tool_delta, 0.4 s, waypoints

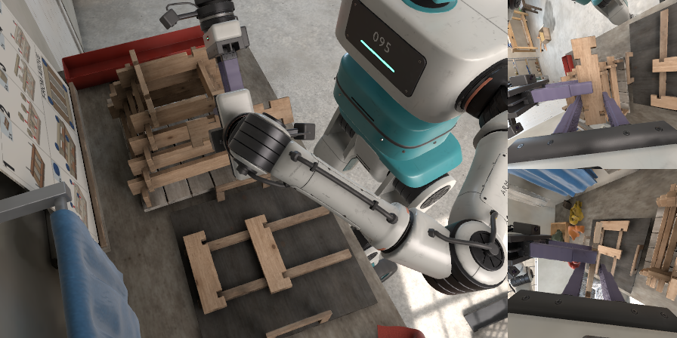R -21 590 495, 23 71 -66, -23 70 67, 34. L -49 588 474, -23 70 67, 23 71 -67, 49. Base. Camera 1709, 1 84 54, 100 -1 0

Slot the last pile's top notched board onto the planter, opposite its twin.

R500501500500500500466 L500500501500500500523 B500500500
